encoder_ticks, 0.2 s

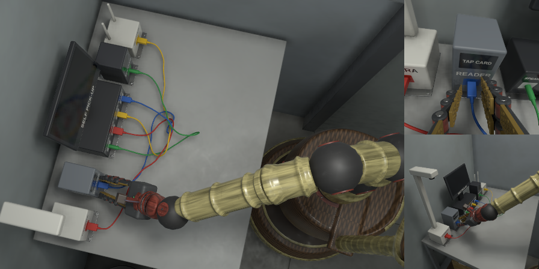R joints -33 -5 49 83 108 -28 80, 686 274 66, 76 -3 -65, 11 -98 19, 33. Torso joints 23. Camera 393 317 1491, 6 -19 -98, -94 -33 0
1677,1991,2603,2988,3279,1734,2957,33,23

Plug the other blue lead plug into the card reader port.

1671,1975,2578,3013,3308,1723,2928,73,23
